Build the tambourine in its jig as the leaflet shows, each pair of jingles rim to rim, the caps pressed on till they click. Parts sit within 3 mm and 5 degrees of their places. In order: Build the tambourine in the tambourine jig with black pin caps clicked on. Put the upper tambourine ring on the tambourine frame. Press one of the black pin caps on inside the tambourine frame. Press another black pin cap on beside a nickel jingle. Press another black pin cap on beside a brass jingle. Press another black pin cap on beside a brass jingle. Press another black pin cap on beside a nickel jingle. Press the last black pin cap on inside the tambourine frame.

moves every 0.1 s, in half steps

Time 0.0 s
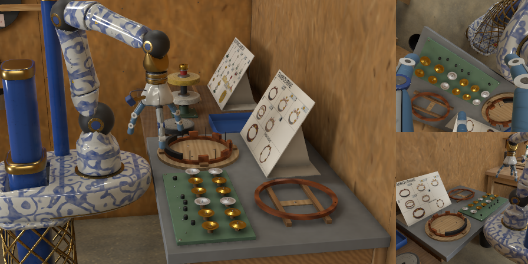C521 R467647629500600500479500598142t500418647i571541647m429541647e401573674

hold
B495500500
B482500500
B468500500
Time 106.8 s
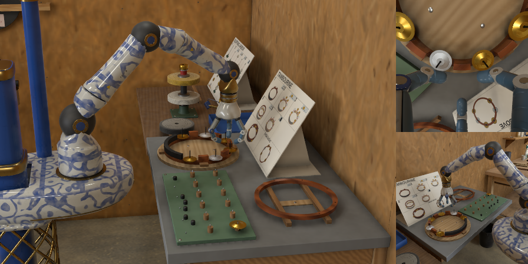C521 R522692727501600500592499539053t500466635i530517636m470517636e455594700

R501496387498514501500
R502498389500512500500
R500498389501512502500
R502498389499514502500
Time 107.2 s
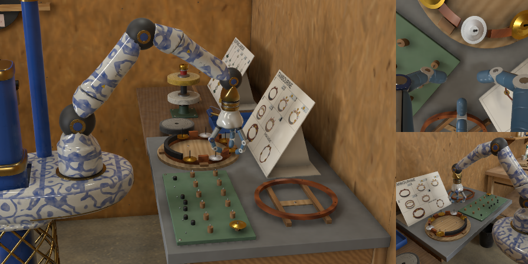C521 R522692704500600501596500530053t500466635i530517636m470517636e453589690

R502498389498514501500
R500500389498512501500
R500500389500512500500
R502502389500512500500
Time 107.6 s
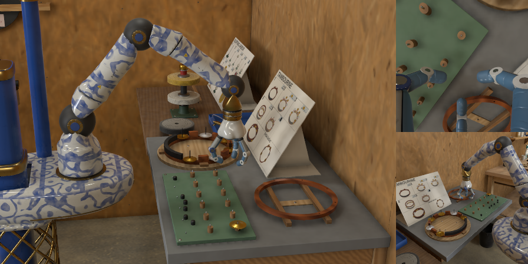C521 R522692683500600500598500522053t500466635i530517636m470517636e452588681

R502502389498514501500
R502504391498514501500
R502504389500512500500
R500504389500512500500
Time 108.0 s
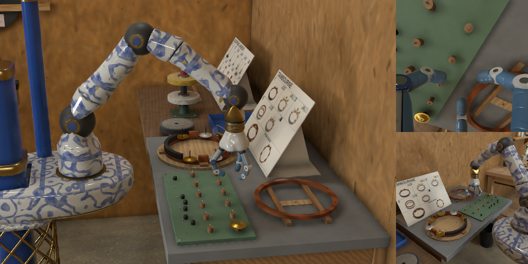C521 R523693657500600501599500511053t500466635i530517636m470517636e453589672

R500504389498512501500
R500506391498512499500
R502508391499512498500
R500508389500514500500
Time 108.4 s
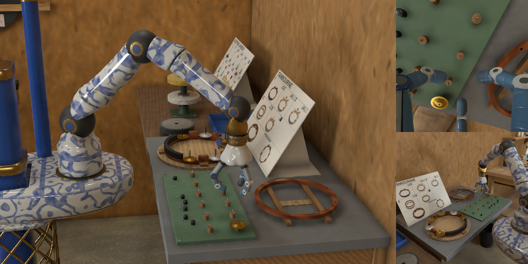C521 R523694634500600501600500502053t500466635i530517636m470517636e456593663

R500508389498514501500
R501508393498512499500
R501508401499512498500
R500506425500508500500
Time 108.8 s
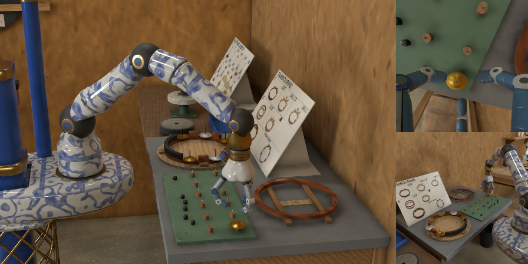C521 R523696612500600501600500493053t500466635i530517636m470517636e459600652

R500504452498506501500
R499502477
hold
R500498500499500498500
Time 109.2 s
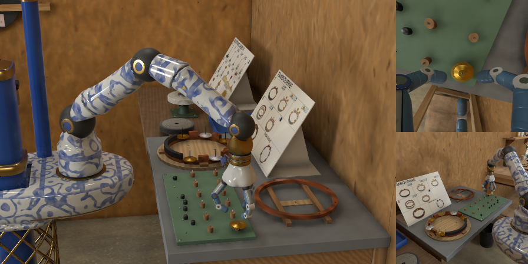C521 R523696608499600500600501491053t500466635i530517636m470517636e460603649

hold
R500500500
R500502500
R500514500
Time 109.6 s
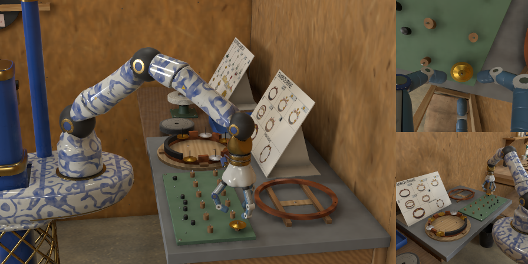C521 R523696608500600500600500491053t500466635i530517636m470517636e460603649

R500528500
R500540500
R500546500
R500542500
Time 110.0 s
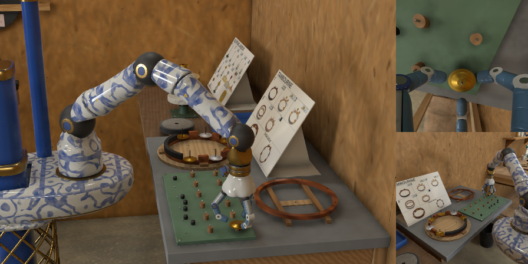C521 R523705608500600500600500491053t500466635i530517636m470517636e462606648

R500534500
R500526500
R500516500t500503499i498499497m502499497
R501510502t500510498i493496497m507496497
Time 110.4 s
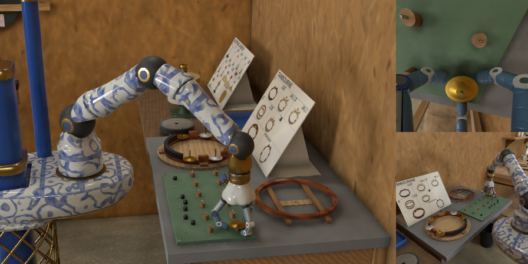C521 R523710608500600500600500491049t500468634i528516634m471516634e463608647

R501508502t500503499i499500500m501500500
Rt500501499i498499500m502499500
Rt500496499i497498499m503498499
Rt500503499i494497499m506497499
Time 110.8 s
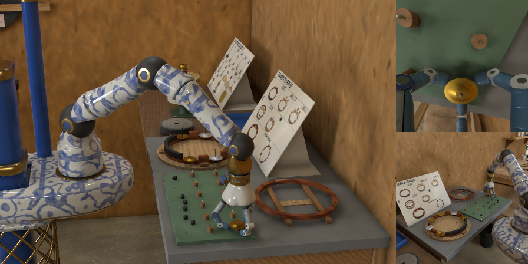C521 R523711608500600500600500491042t500470633i524514633m475514633e464608647

Rt500502500i495497499
R500496500t500503500
R500488500
R500476500t500503499i497498498m503498498
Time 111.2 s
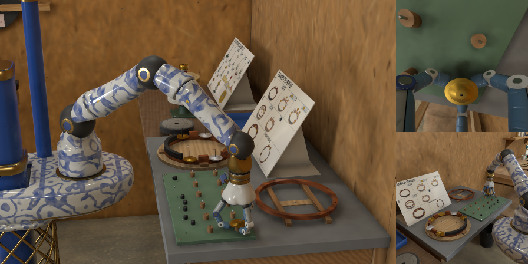C521 R523709608500600500600500491033t500473633i520512632m480512633e464608647

R500464500t500502500i499500500m500499500
R498452501i499499500m501499500
R497446505t500502499i497498499m503498499
R493452525t500501500i500499500m501500500
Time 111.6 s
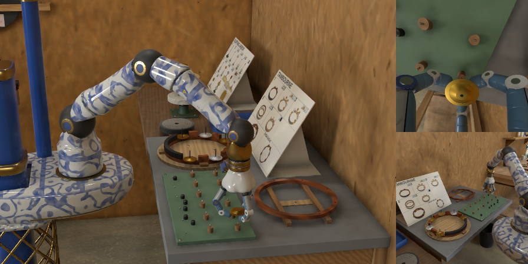C521 R523699609500600500600499491028t500476632i518510632m482510632e461604649

R487462548500498500500t500503499i498499499m503499499
R481474575m501499499
R477482597i499500500
R474488606501498502500i501501500m499500500
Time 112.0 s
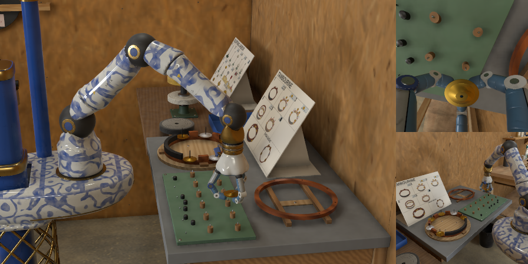C521 R519694626501600499600499492025t500478631i517510631m483510631e455594657

R472490607t500500501
R472490607502498501500i502501501m498501501
R474490606502498501500
R472490609
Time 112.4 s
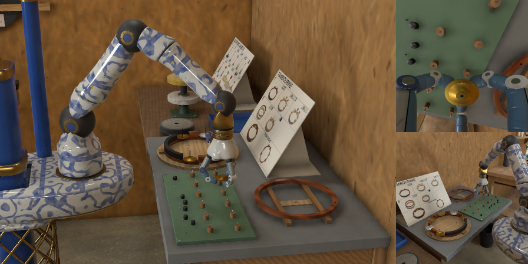C521 R513693648501600500600499494027t500478632i519511632m481510632e448586668

R473492611501498502500
R472492609
R474494606501498502500
R472494609502498501500
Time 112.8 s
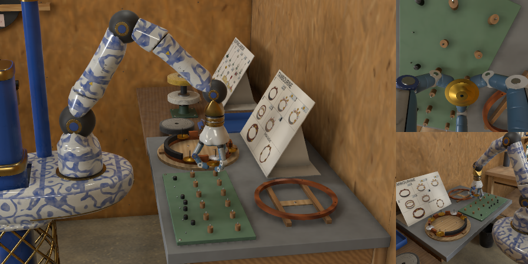C521 R508691668500600499600500495028t500478632i519511632m481510632e442582677

R472494609502498499500m499501500
R472494609502498499500
R472496609501498502500
R472496609501498502500
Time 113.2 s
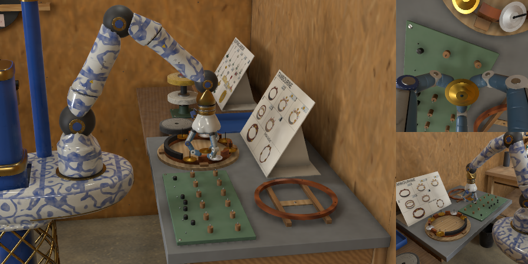C521 R501690694500600499600500496029t500478632i519511632m480511632e437579684

R474498606
R474498606502498499500
R472498607502496499500
R472498609
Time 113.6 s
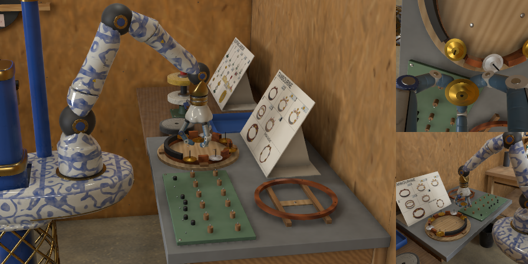C521 R495690716501600499600499498029t500478632i519511632m480511632e434579691

R472498609
R472500609502498501500
R472500607
R472502607
